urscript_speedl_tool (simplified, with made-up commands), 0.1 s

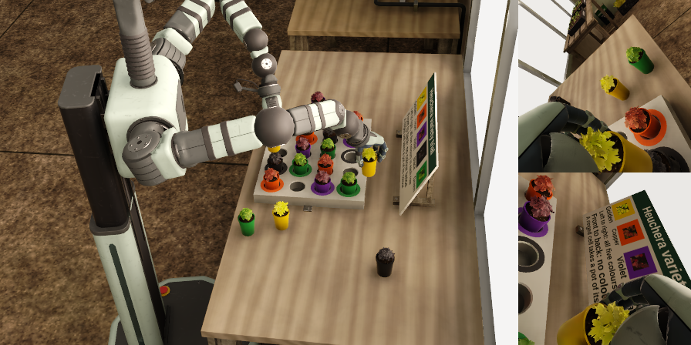R 204 1239 1482, 0 100 -1, 78 0 62, 39, tips 13 14 104, 18 65 106, 3 65 105, -11 59 102. L -56 1219 1586, 1 100 -1, -22 1 98, 38, tips 13 -13 105, 18 -63 106, 3 -64 105, -11 -58 103. Base. Camera 1370, -5 65 76, 100 8 0

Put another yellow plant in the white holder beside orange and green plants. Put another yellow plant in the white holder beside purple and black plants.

right: speedl(in_tool([0.181, 0.017, 0.015, 0.04, 0.00, -0.14]), a=5)
right: rq_move(178)
right: set_thumb([0.000, 0.000, 0.000])
right: set_index([0.000, 0.000, 0.000])
right: set_middle([0.000, 0.000, 0.000])
right: set_ring([0.000, 0.000, 0.000])
left: speedl(in_tool([-0.077, 0.156, 0.051, -0.05, 0.04, -0.36]), a=5)
left: rq_move(181)
left: set_thumb([0.000, 0.000, 0.000])
left: set_index([0.000, 0.000, 0.000])
left: set_middle([0.000, 0.000, 0.000])
left: set_ring([0.000, 0.000, 0.000])
set_base([0.000, 0.000, 0.00])
